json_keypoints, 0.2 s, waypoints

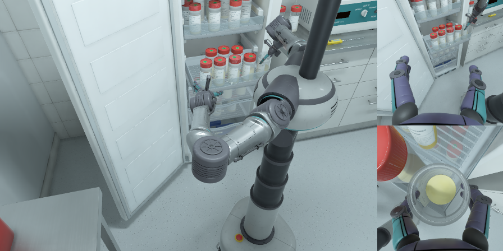R 288 -552 961, 47 -6 -88, -13 -99 0, 60, tips 0 -36 96, 8 35 97, -8 35 97. L 273 90 1167, 39 -86 -33, -92 -34 -22, 83, tips 0 50 96, 8 -49 97, -8 -49 97. Camera -120 766 1720, 43 -59 -68, -83 -55 -4
{"right": {"points": [231.9, -544.9, 1067.2, 293.3, -512.3, 961.5, 283.0, -591.6, 961.3], "thumb": [0.0, -36.3, 96.3], "index": [7.6, 34.8, 96.9], "middle": [-7.6, 35.3, 96.7]}, "left": {"points": [226.2, 193.1, 1205.6, 225.9, 72.5, 1155.4, 320.5, 107.1, 1177.8], "thumb": [0.0, 50.0, 96.0], "index": [7.6, -49.4, 96.7], "middle": [-7.6, -49.4, 96.7]}}

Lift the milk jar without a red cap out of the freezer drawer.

{"right": {"points": [233.5, -544.5, 1074.8, 293.9, -519.3, 969.1, 285.5, -583.7, 968.9], "thumb": [0.0, -8.3, 91.3], "index": [7.6, 11.7, 93.9], "middle": [-7.6, 12.3, 94.7]}, "left": {"points": [226.1, 193.3, 1205.9, 225.8, 72.7, 1155.7, 320.4, 107.4, 1178.1]}}
